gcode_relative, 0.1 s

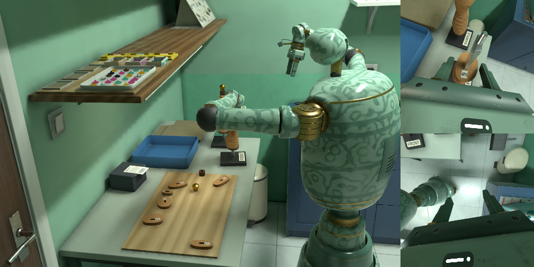R 481 -434 322, 11 23 -97, 70 -71 -9, 70. L 520 20 193, 43 -56 -71, -80 -60 -1, 60. Base. Camera -478 1397 843, 61 -70 -38, -77 -64 -5

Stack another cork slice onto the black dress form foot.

T2 G91 G1 X-7.5 Y9.9 Z9.0
